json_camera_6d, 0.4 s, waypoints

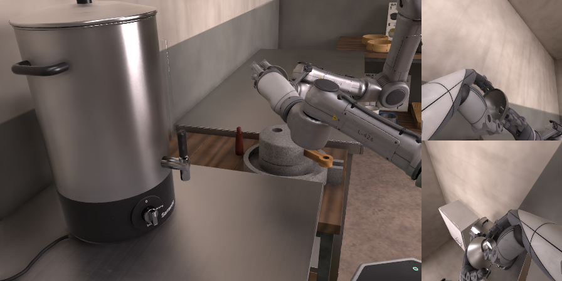R 167 -168 1023, -11 18 -98, -94 -34 4, 22, tips 15 30 134, 26 68 135, 7 69 135, -11 46 60. L 164 -156 967, 9 -22 97, 72 69 9, 73, tips 11 -7 134, 26 -95 135, 7 -96 135, -11 -44 67. Base. Camera 1366, -5 -91 -42
{"right": {"position": [0.167, -0.168, 1.023], "rotation": [0.330, -0.922, -0.201, -0.938, -0.345, 0.041], "gripper": 0.022, "thumb": [0.015, 0.030, 0.134], "index": [0.026, 0.068, 0.135], "middle": [0.007, 0.069, 0.135], "ring": [-0.011, 0.046, 0.060]}, "left": {"position": [0.164, -0.156, 0.967], "rotation": [0.692, -0.689, -0.218, 0.717, 0.692, 0.089], "gripper": 0.073, "thumb": [0.011, -0.007, 0.134], "index": [0.026, -0.095, 0.135], "middle": [0.007, -0.096, 0.135], "ring": [-0.011, -0.044, 0.067]}, "base": [0.000, 0.000, 0.000]}

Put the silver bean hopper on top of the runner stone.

{"right": {"position": [0.168, -0.168, 1.024], "rotation": [0.331, -0.922, -0.201, -0.938, -0.345, 0.041], "gripper": 0.025, "thumb": [0.015, 0.029, 0.134], "index": [0.026, 0.070, 0.136], "middle": [0.007, 0.070, 0.135], "ring": [-0.011, 0.045, 0.061]}, "left": {"position": [0.164, -0.156, 0.967], "rotation": [0.690, -0.690, -0.218, 0.718, 0.691, 0.087], "gripper": 0.058, "thumb": [0.012, -0.032, 0.132], "index": [0.025, -0.083, 0.135], "middle": [0.007, -0.083, 0.134], "ring": [-0.011, -0.045, 0.063]}, "base": [0.000, 0.000, 0.000]}
